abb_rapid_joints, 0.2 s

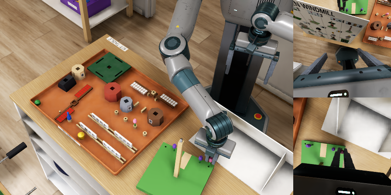R joints 76 1 -81 50 -100 93 55, 703 17 878, -15 1 -99, 13 99 -1, 14. L joints 97 24 -81 122 -78 97 -81, 457 52 1103, 0 0 -100, 0 -100 0, 128. Torso joints 744. Base. Camera 1427 37 2042, -60 -23 -77, -36 93 1
T_ROB_R: MoveAbsJ [75.9,1.2,-80.7,50.0,-100.0,92.6,55.4], vmax, fine, tool0;
T_ROB_R: g_MoveTo 14.2;
T_ROB_L: MoveAbsJ [97.4,24.1,-80.6,121.6,-77.8,97.1,-81.2], vmax, fine, tool0;
T_ROB_L: g_MoveTo 128.0;
Set_torso [744.1];
Set_base [0.0,0.0,0.0];

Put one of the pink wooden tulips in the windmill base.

T_ROB_R: MoveAbsJ [75.5,1.8,-80.8,51.5,-100.4,91.9,56.2], vmax, fine, tool0;
T_ROB_R: g_MoveTo 0.2;
Set_base [0.1,0.0,0.0];
